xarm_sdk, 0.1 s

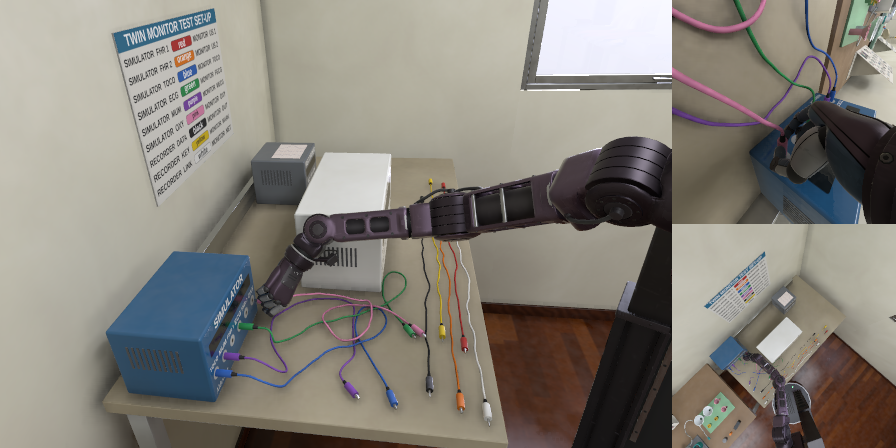R 244 -732 47, 22 -75 -62, 81 50 -32, 3, tips 15 27 90, 16 48 92, 5 38 53, -9 36 47, -18 35 43. Base. Camera 739 -121 666, -67 -55 -49, -61 79 -4
arm.set_servo_cartesian([244.3, -732.5, 46.7, -153.2, 45.6, 141.5])
arm.set_gripper_position(31)
arm.move_thumb(15.4, 27.4, 90.4)
arm.move_index(16.0, 48.3, 92.0)
arm.move_middle(5.4, 37.5, 52.6)
arm.move_ring(-8.6, 36.1, 46.8)
arm.move_little(-18.4, 35.4, 42.7)
base.move(0.0, 0.0, 0.0)

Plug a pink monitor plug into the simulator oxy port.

arm.set_servo_cartesian([248.7, -735.4, 45.8, -153.6, 45.5, 141.4])
arm.set_gripper_position(0)
arm.move_thumb(16.2, 36.4, 86.4)
arm.move_index(17.2, 39.4, 86.9)
arm.move_middle(5.4, 37.5, 52.5)
arm.move_ring(-9.0, 35.5, 47.1)
arm.move_little(-17.9, 34.6, 42.6)
base.move(-0.1, -0.1, 0.0)
